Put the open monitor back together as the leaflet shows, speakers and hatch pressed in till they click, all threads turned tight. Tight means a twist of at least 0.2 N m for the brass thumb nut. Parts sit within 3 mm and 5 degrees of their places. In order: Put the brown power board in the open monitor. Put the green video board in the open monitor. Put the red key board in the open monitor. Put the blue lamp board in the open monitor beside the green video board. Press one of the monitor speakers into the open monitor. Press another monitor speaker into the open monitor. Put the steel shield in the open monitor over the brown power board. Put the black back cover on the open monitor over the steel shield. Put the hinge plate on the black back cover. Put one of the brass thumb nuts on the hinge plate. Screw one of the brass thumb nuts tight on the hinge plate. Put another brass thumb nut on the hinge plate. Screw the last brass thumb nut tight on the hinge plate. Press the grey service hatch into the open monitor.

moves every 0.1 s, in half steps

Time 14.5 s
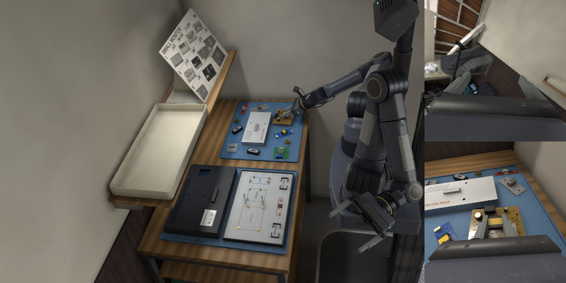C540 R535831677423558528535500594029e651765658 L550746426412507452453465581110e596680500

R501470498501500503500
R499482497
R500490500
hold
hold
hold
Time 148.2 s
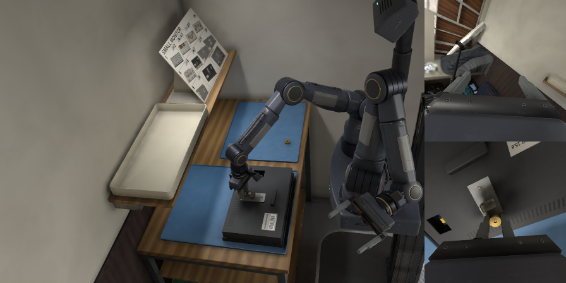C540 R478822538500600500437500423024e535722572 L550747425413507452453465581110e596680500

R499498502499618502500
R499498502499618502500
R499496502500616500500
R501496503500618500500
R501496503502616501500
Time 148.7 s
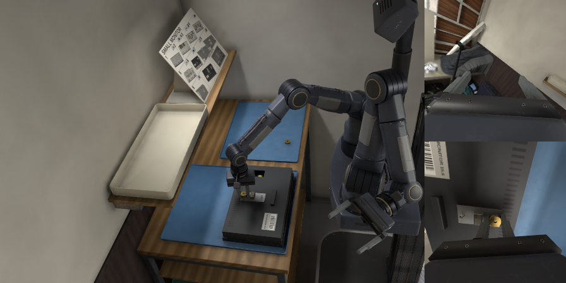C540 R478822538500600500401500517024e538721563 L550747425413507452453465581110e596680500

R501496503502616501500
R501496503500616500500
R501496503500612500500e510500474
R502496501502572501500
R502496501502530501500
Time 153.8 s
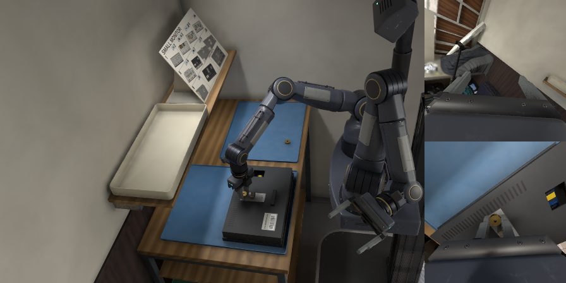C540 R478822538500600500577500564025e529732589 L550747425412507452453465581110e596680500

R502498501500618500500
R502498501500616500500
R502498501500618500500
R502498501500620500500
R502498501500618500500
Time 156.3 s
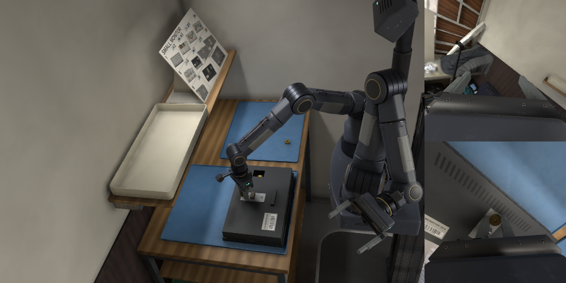C540 R478822538500600500452500588025e541720555 L550747425412507452453465581110e596679499

hold
R502496501500500500510
R502496501500492500507
R502496501500452500500
R502496501500410500500
R503500503500390500500
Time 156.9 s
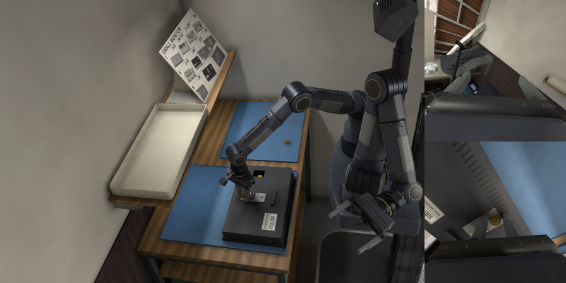C540 R477821538500600500421500561033e540720558 L550747425412507452453465581110e596679499

R503500503500384500500
R504500501499382502500
R502498501499382502500
R502498501500382500500
R502498501500382500500
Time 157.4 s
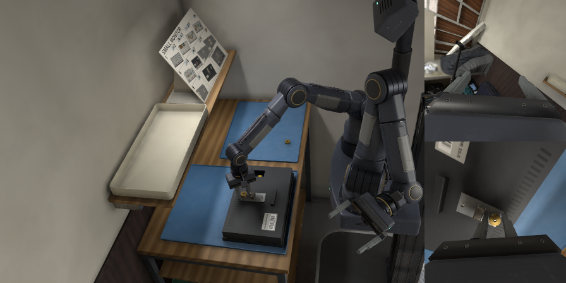C540 R477822538500600500407500462032e537720566 L550747425412507452453465581110e596679499

R504498501500382500500
R504498501500384500500
R504498501500384500500
R502500501500382500500
R502500501500384500500
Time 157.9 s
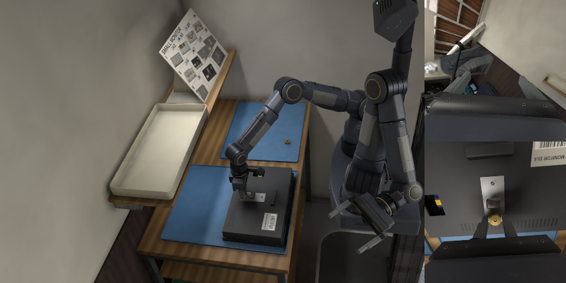C540 R478822538500600500486500401032e535722573 L550747425412507452453465581110e596679499

R502500501500386500500
R504498501500384500500
R504498501499384502500e488516532
R502498501499384502500
R501498503500384500500
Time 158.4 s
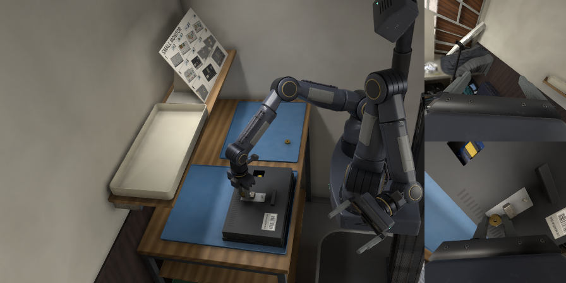C540 R478822538500600500578500437032e532726581 L550747425412507452453465581110e596679499

R502498501502384501500
R503498499502382501500
R504498501500384500500
R502498501500384500500
R501500503500384500500
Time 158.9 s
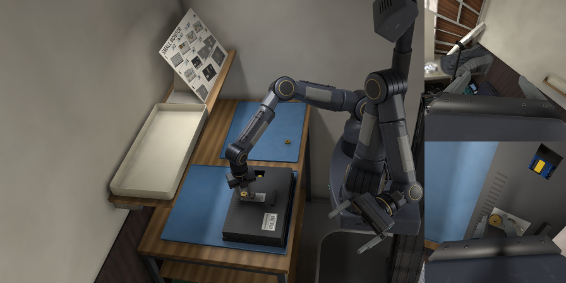C540 R478822538500600500593500536032e530730586 L550747425412507452453465581110e596679499

R502500501500384500500
R502498501500386500500
R504498500500384500500e492522521
R502498501500384500500
R501500503500390500483
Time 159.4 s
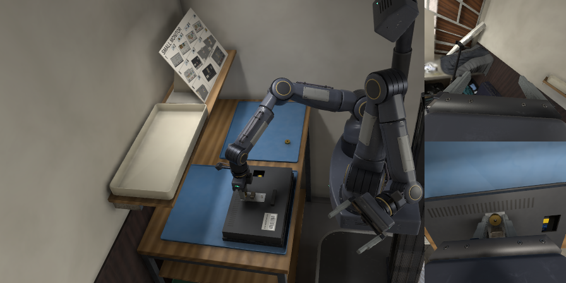C540 R478822538500600500518500598032e528735591 L550746425412507452453465581110e596679499

R502498501500428500500
R504498500500480500500
R502498501499542502500
R502498501499590502500
R502498501500612500500
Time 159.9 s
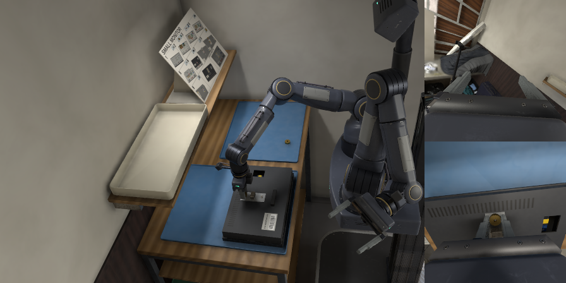C540 R478822538500600500537500593024e529734590 L550747425412507452453465581110e596679499

R502498501498616499500
R502498501500618500500e505488487
R502498501500618500500
R502498501500616500500
R502498501500620500500
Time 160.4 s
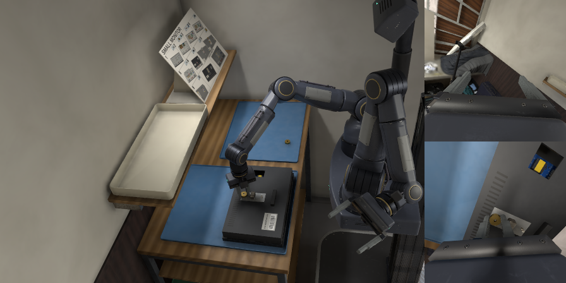C540 R478822538500600500599500516024e530730586 L550746425413507452453465581110e596680500

R502498501500620500500
R502498501500618500500
R502498501500616500500
R502498501500618500500
R502498501500618500500
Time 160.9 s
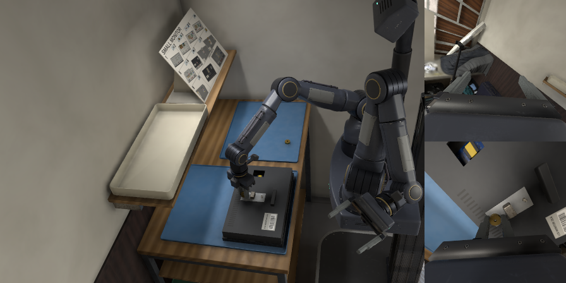C540 R478822538500600500570500429024e532726580 L550747425413507452453465581110e596680500

R502498501500616500500e508488479
R502498501500618500500
R502498501500616500500
R502498501500618500500
R502498501500616500500
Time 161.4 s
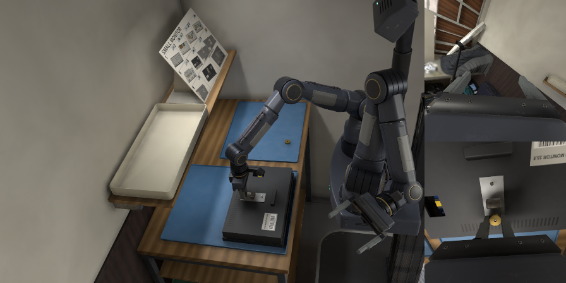C540 R478822538500600500465500406024e535723574 L550747425412507452453465581110e596680500

R502498501500618500500
R502498501500618500500
R502498501500616500500
R502498501500618500500
R502498501500618500500
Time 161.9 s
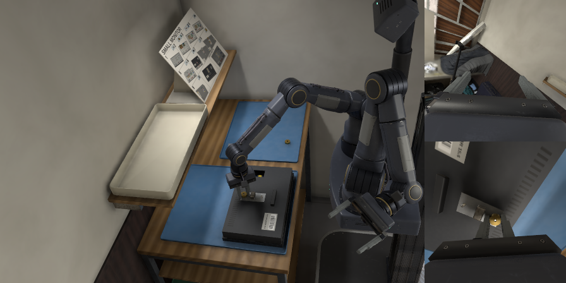C540 R478822538500600500401500484024e538720566 L550747425413507452453465581110e596680500

R502498501500618500500e511498472
R502498501500616500500
R502498501500616500500
R502498501500616500500
R502498501500608500500
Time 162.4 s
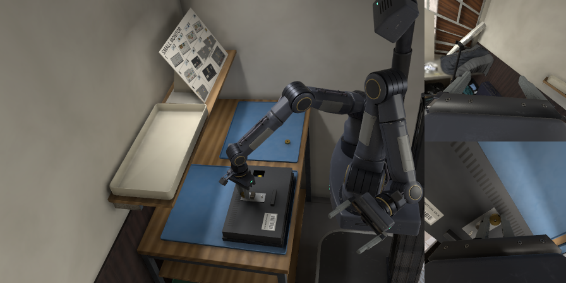C540 R478822538500600500436500577024e541720557 L550747425413507452453465581110e596680500

R502498501500570500500
R502498501500526500500
hold
hold
R502498501500500500510
R502498501500492500507
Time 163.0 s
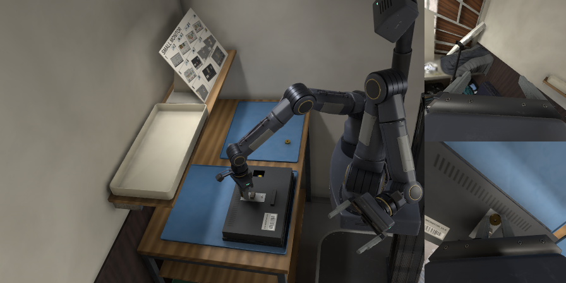C540 R478822538500600500454500589024e542721555 L550747425412507452453465581110e596680500

R502498501500452500500
R502498501500410500500
R502498501500388500500
R502498501500384500500
R504498501500382500500
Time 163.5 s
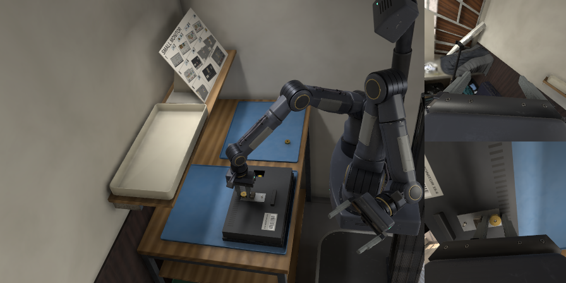C540 R477822538500600500403500526031e539720560 L550747425412507452453465581110e596680500

R504498501500382500500
R502498501500382500500
R502498501500384500500
R501498503500382500500
R504498501500382500500
